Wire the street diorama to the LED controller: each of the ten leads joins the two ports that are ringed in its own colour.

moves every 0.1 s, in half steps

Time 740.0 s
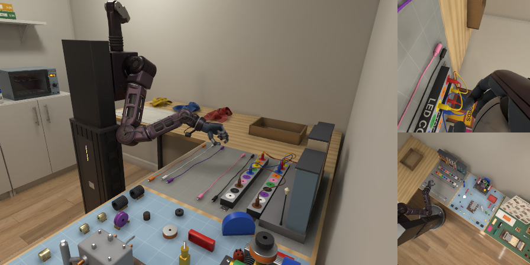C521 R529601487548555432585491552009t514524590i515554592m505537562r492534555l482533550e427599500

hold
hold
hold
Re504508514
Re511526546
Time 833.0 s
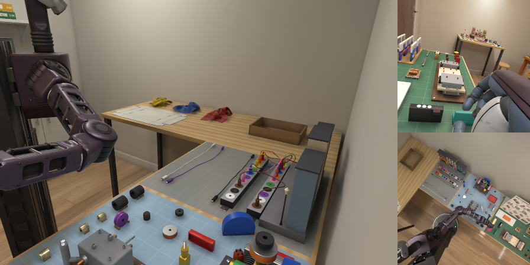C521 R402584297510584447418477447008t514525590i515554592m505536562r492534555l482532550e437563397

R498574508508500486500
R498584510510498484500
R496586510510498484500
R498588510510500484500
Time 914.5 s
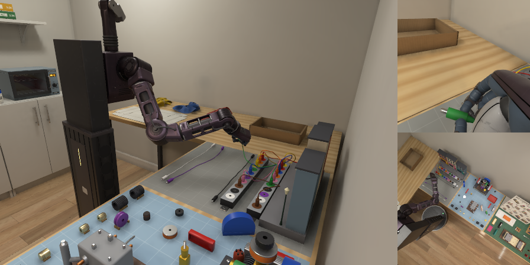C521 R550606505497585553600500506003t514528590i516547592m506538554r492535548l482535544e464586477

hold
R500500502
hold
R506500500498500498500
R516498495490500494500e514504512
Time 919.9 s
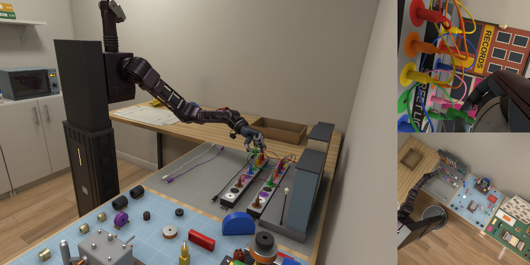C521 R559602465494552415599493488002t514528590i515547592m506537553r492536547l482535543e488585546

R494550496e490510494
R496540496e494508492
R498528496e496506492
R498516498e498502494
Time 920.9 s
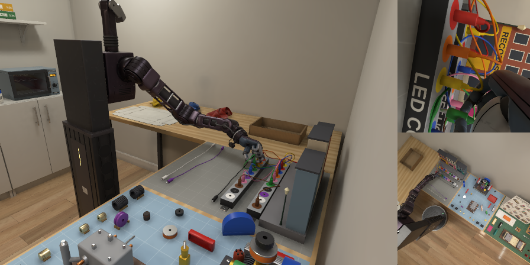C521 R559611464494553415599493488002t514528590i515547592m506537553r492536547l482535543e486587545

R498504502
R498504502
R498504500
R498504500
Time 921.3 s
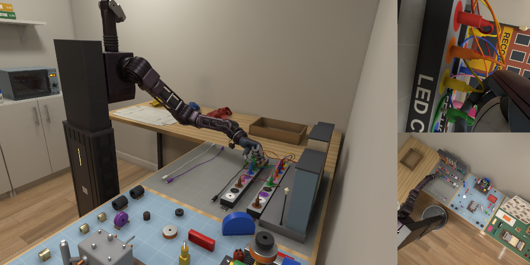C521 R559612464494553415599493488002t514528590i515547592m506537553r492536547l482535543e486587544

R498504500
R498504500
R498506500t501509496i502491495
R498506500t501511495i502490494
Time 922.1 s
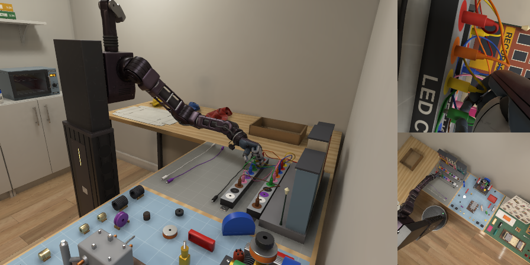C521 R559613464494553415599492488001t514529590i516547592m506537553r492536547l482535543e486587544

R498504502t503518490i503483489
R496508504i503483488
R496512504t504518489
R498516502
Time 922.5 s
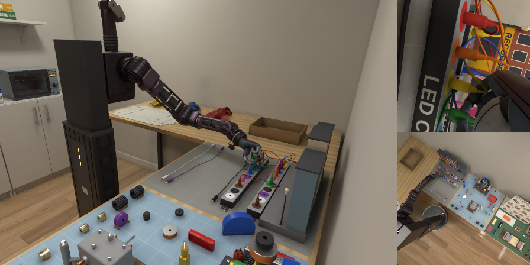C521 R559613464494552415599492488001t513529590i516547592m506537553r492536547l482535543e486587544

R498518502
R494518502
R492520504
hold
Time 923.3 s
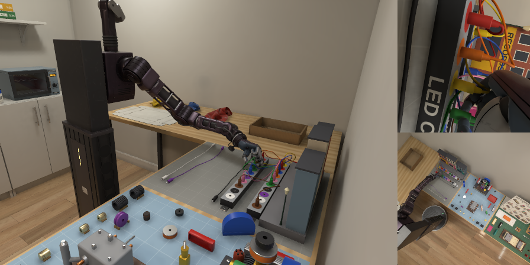C521 R559614464494552415599492488000t512530589i516548592m506537553r492536547l482535543e486588544

R500518504
hold
R496520504
R492518504
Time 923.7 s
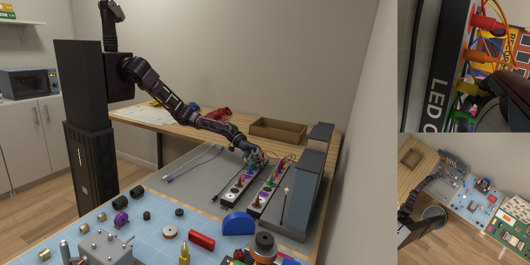C521 R559616464494552415599492488000t511530589i516548592m506537553r492536547l482535543e486588544

R494516504
R498516502
hold
R496516502
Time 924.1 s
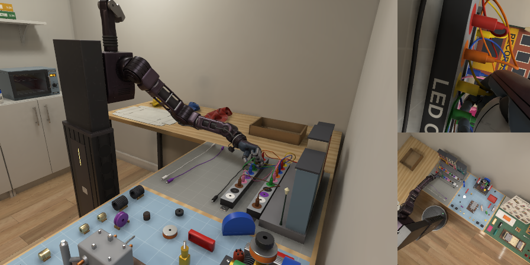C521 R559616464494552415599491488000t511530589i516548592m506537553r492536547l482535543e486588544

hold
hold
R496508502t505515492i503483489
R498502502t504508496i501492494m500499504r499500502l500500502
R496496502t503498500i499502498m500501506r500498507l501497504
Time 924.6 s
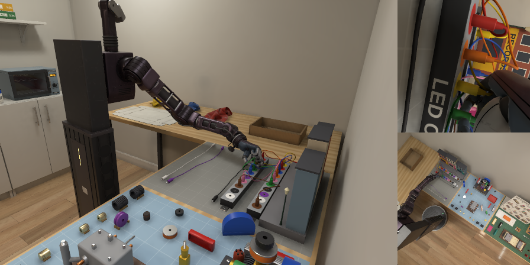C521 R559616464494553415599492488000t511530589i516548592m506537553r492536547l482535543e486588544

R496488506t503495501i499506500m500499508r500499505l501498506
R496476514t502494501i499506500m500500507
R493462522t501495501i499505500m500499504r500500502l500500503
R479452537t501499500i500502500
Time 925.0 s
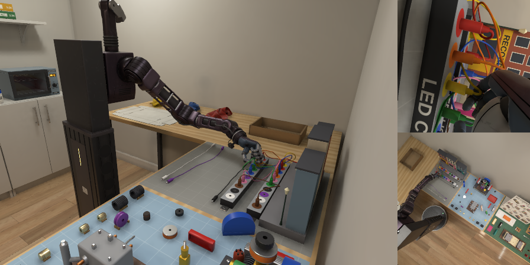C521 R558611467494553415599493488009t514524590i515554591m506537562r492535553l482533549e485587547

R463448543
R445454518504506500500t500501500i500499500r500500501
R433466480510514500500e495494516
R434486440514520502500
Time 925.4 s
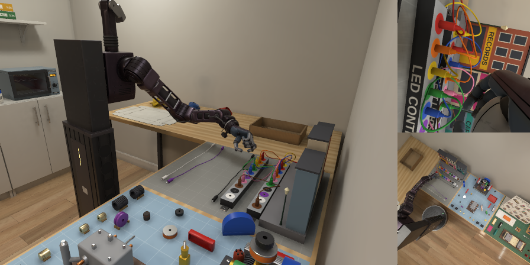C521 R548602470490556418598493484008t515525590i515555591m506536563r492534555l482533550e481587554

R441500414514522502500
R443506402514524500500
R443506402516524499500
R443508404516524499500
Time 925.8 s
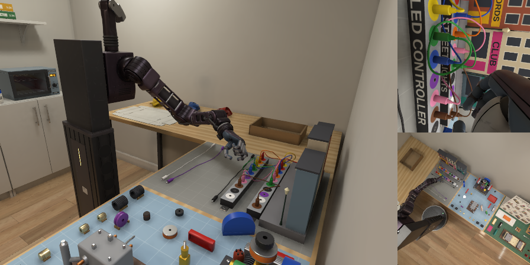C521 R535603451477564427594496467008t515525590i515554591m506536563r492534555l482533550e486587543

R443508406516522499500
R445514408514522498500
R449522412512520498500e518492431
R458538431508514498500
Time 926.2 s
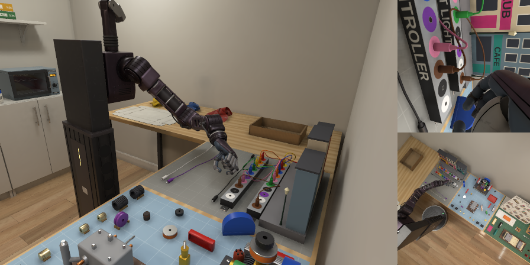C521 R523607432467572439588500452008t515525590i515554591m506536563r492534555l482533550e490586528

R468550451504506498500
R479544469
R489532484
R494516494
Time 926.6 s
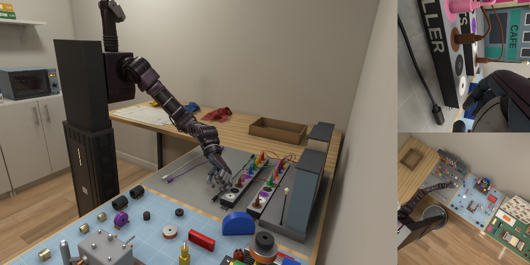C521 R518615424466573441586500450008t515525590i515554591m506536563r492534555l482533550e488589521

hold
hold
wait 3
R500498504
hold
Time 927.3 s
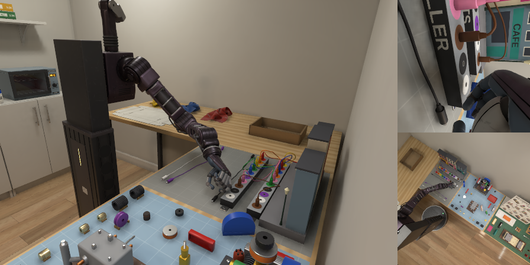C521 R518617423466573441586500450008t515525590i515554591m506536563r492534555l482533550e487589521

hold
R500500502
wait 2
R498500502500494500500
R498500502500486500500
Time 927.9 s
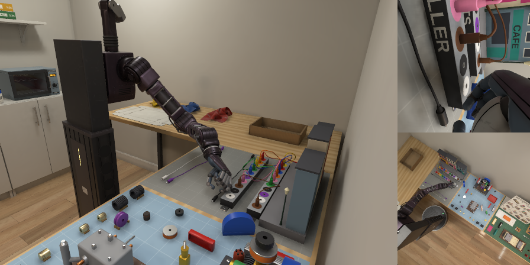C521 R518617424467573441587500451008t515525590i515554591m506536563r492534555l482533550e487590521

R498502502500476500500
R498504502500466500500
R498506502500462500500
R498508502500460500500
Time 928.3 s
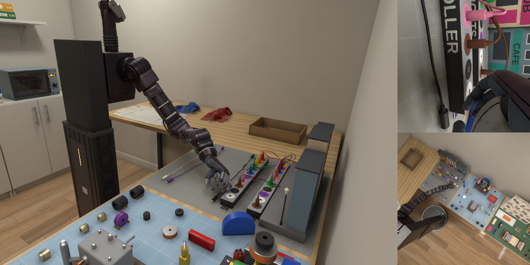C521 R519618424480573435596500471008t515525590i515554591m506536563r492534555l482533550e478596517

R498508502500460500500e451526466
R498506502500460498500e455520463
R500506504502460498500
R500508502502460500500
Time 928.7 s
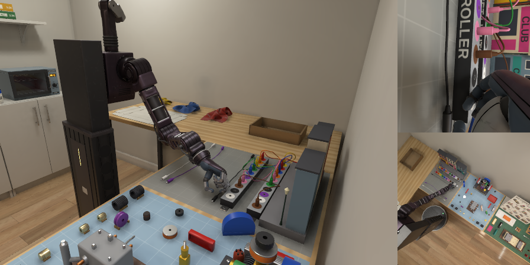C521 R519619424498573432600500497008t515525590i515554591m506536563r492534555l482533550e468601510

R498514502500464500500
R498520502500472500500i500501501
R496518504500484500500
R492514506
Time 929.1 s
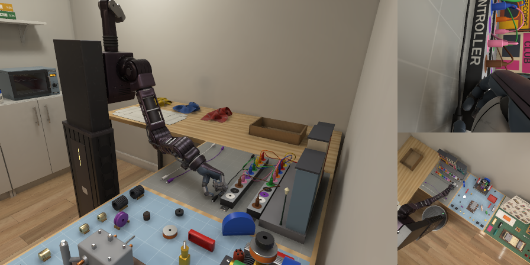C521 R519623424514574434598500521008t515525590i515555592m506536563r492534555l482533550e460603503

R488508512
R484502513
R480496515
R482492511e496504514
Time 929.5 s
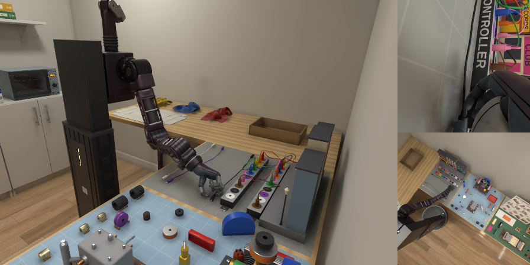C521 R516624426514573434598500521008t515525590i515555592m506536563r492534555l482533550e457604506

R490484508500510500500
R498474504500520500500
R502476502500530500500
R502484500500538500500
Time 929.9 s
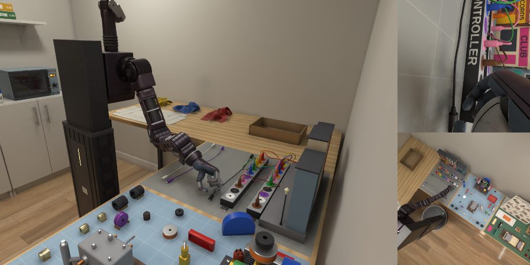C521 R515620427506574433600500509008t515525590i515555592m506536563r492534555l482533550e462604510

R504490500500540500500
R504490500500540500500e559478538
R504490498498540500500e561472538
R502492498498540500500
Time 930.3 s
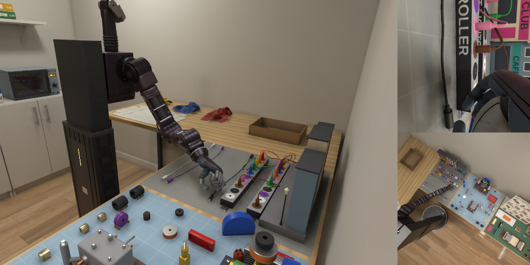C521 R515619426489574434599500483008t515525590i515555592m506536563r492534555l482533550e473599518

R502490498500540500500
R502492500500536502500
R502492500500530502500
R502494500500520500500
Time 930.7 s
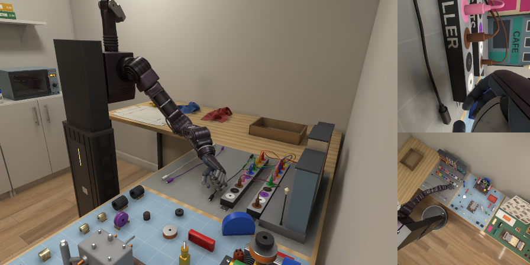C521 R515617426469574440589500455008t515525590i515555592m506536563r492534555l482533550e484592523

R500496500498510500500
hold
R498498502
hold
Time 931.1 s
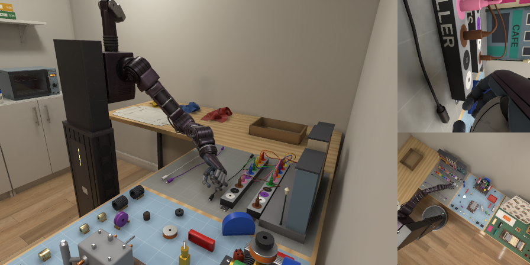C521 R515617426467573441587500451008t515525590i515555592m506536563r492534555l482533550e485591524

R498500502
R498506500500496500500
R498514496500490500500
R498524494500484500500
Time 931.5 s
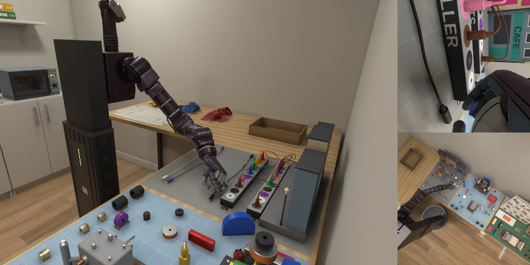C521 R515618425469573440589500454008t515525590i515555592m506536563r492534555l482533550e484592523

R498532494500482500500
R494530498
R490522502500496500500
R492518504
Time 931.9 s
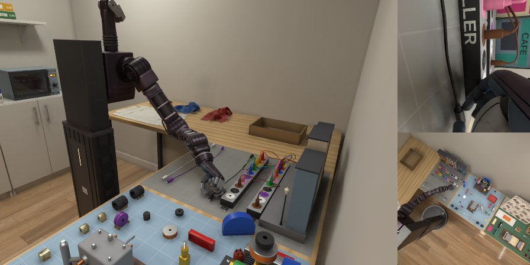C521 R514624425474573437592500461008t515525590i515554592m506536563r492534555l482533550e478596520

R496512504
R496506504
hold
Ri500499500
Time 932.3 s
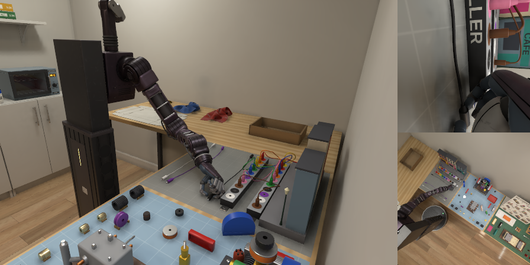C521 R513625425474573437592500462008t514525590i514555592m506536563r492534555l482533550e477597521

Rt500499501
Rt501504501i501495500
hold
hold
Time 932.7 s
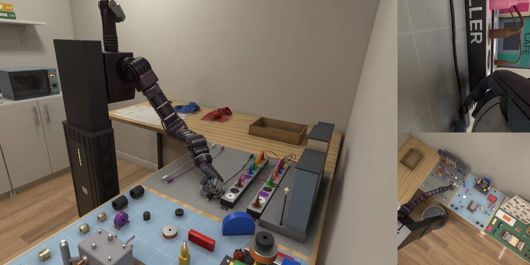C521 R513625425474573437592500461005t514527590i515553592m506536563r492534555l482533550e477597521

Rt501502500i501495500
Ri501495500
hold
Rt500499499i500498499
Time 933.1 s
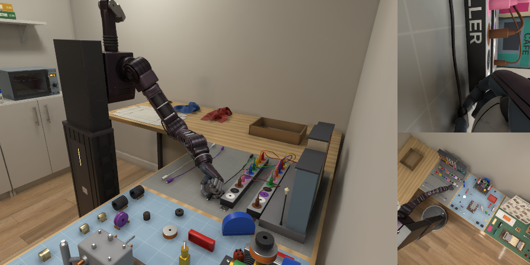C521 R514625425474573437592500461003t514529591i515551592m506536563r492534555l482533550e477597521

Rt501503498i501495498m500500498r500500499l500500499
Rt501507496i501492496m500500497r500500498l500500498
Rt502508496i502491496l501500498
Rt502508496i502491496m500500497r500500498l501501498
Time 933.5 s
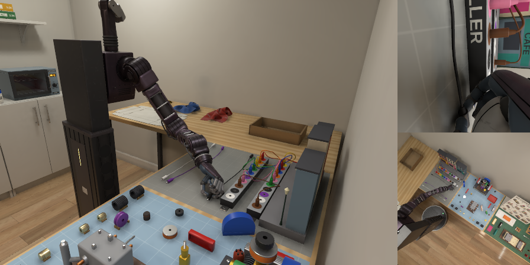C521 R513625425474573437592500461002t514529589i515550591m506536560r492534553l482533548e477597521

R498502504m500500497r500500498l501501498
R498502504t501508496r500500498
R498500504m500500497r500500498l500500498
R498498504i501491496r500500498l500500498
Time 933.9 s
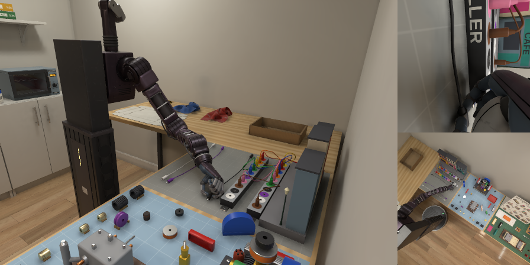C521 R513625425474573437592500461001t515529590i516550591m506536557r492534551l483534546e477597521

R498492504
R498484502t501509496m500500498r500500498l500500498
R500476502t501506497i501494497r500501498
R500474502t500503499i500496499m500501498l500501499
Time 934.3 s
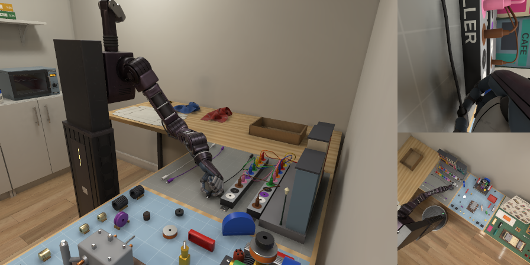C521 R513623425474573437592500462001t515529590i516550591m506536555r492534549l482534544e478597521

R498484502
Rr499501499e508496500
Rt501504498
hold
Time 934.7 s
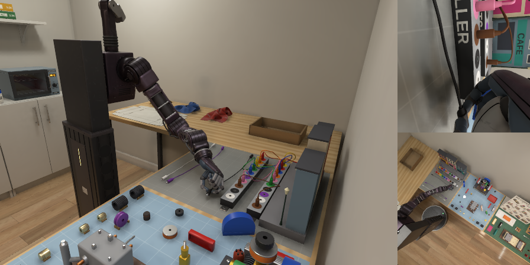C521 R513620425474573437592500461002t514529590i515549592m506537553r491536547l482535543e479596521

R500496502t501505498i501495498
R504488502504504498500t501507497i501494497
R510478500508508494500
R516464501516514491500t501508496i501493496
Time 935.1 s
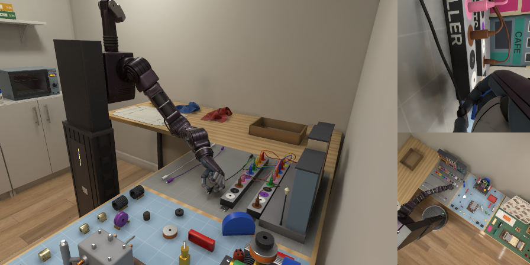C521 R514618425473575440591500459002t515529590i515549592m506537553r491536547l482535543e482594521

R520450503522520489500
R524442503526524487500
R524440503526524485500l500500499
R524444503525524483500
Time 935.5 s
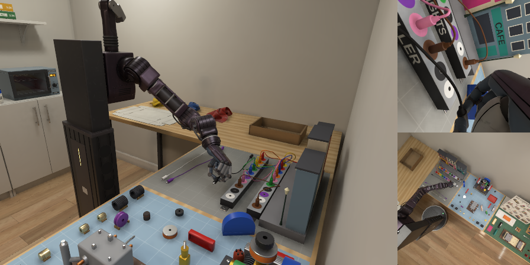C521 R519607426473587459583500445002t515529590i515549592m506537553r491536547l482535543e494582517

R526450503525524481500
R528456503525522481500
R528460503523522481500
R530466505521524479500e530442487
